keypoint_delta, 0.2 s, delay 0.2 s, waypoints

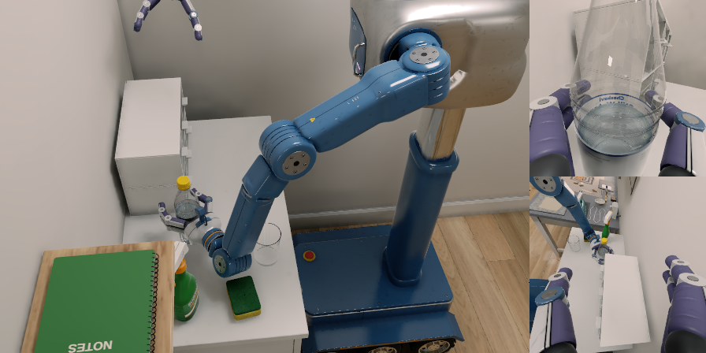R -238 675 1174, -6 56 -83, -96 -26 -10, 126, tips 0 -75 146, 12 74 147, -12 74 147. L -223 1024 921, -62 0 79, 79 0 62, 76, tips 0 47 145, 12 -45 146, -12 -45 146. Camera 1124, 0 71 70, 100 0 0

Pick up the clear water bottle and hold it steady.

R500500500499500500499499501 L499500500505499503497499499t500502500i500499500m500499500
